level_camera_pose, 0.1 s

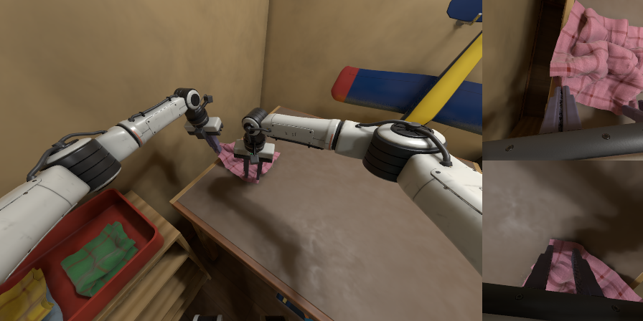R 46 497 414, 2 100 9, -98 0 21, 34. L -101 458 525, 24 95 20, 94 -18 -28, 3. Base. Head 0 45. Camera 1312, 0 71 71, 100 0 0
R511624353502600509402500521034 L475614381524595520594482472003 B500500500 E500500

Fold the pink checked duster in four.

R511630353502600508402500521034 L475614381524595520594482472004 E501500
